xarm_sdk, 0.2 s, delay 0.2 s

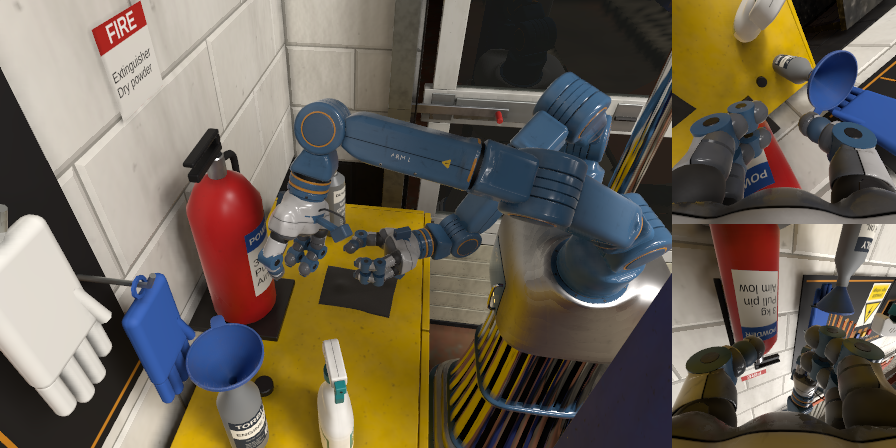R 511 247 227, 89 46 3, -46 89 0, 36, tips 0 -30 116, 15 28 117, -15 28 117. L 605 397 352, 22 33 -92, 45 80 40, 27, tips 0 25 115, 16 -24 117, -16 -24 117. Camera 447 876 861, 13 -74 -66, -99 -16 -1
right.set_servo_cartesian([510.6, 246.8, 227.3, 6.2, 88.3, 33.5])
right.set_gripper_position(265)
right.move_thumb(0.0, -30.0, 116.0)
right.move_index(15.3, 28.5, 117.1)
right.move_middle(-15.2, 28.2, 117.3)
left.set_servo_cartesian([604.8, 397.2, 351.8, 156.4, 1.4, 149.9])
left.set_gripper_position(201)
left.move_thumb(0.0, 25.5, 115.5)
left.move_index(15.5, -24.0, 117.5)
left.move_middle(-15.6, -24.4, 116.9)

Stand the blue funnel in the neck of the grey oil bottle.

right.set_servo_cartesian([511.1, 247.3, 226.8, 5.6, 88.3, 32.9])
right.set_gripper_position(268)
right.move_thumb(0.0, -30.2, 116.0)
right.move_index(15.3, 28.8, 117.1)
right.move_middle(-15.2, 28.4, 117.2)
left.set_servo_cartesian([602.7, 393.6, 354.7, 156.6, 1.4, 149.9])
left.set_gripper_position(205)
left.move_thumb(0.0, 26.3, 115.2)
left.move_index(15.5, -23.8, 116.7)
left.move_middle(-15.6, -24.5, 116.9)
